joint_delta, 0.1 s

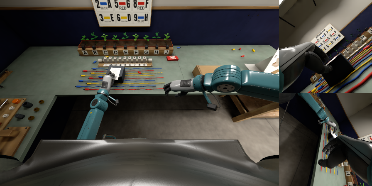R joints 74 70 -90 135 65 -41 -4, 353 -171 154, 21 0 -98, 33 94 7, 31, tips 15 24 124, 21 70 126, 4 70 125. L joints -3 4 -8 99 -64 -4 67, 529 183 82, 82 -7 -58, -57 5 -82, 21, tips 15 -27 125, 21 -62 126, 4 -64 126. Torso joints 472. Base. Head 0 57. Camera 95 0 565, 54 0 -84, 0 -100 0

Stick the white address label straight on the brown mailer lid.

R500500500500500500500501t500500501i500500500m500500500 L500500500500500500500489t500494500i500507500m500506500 B500500500
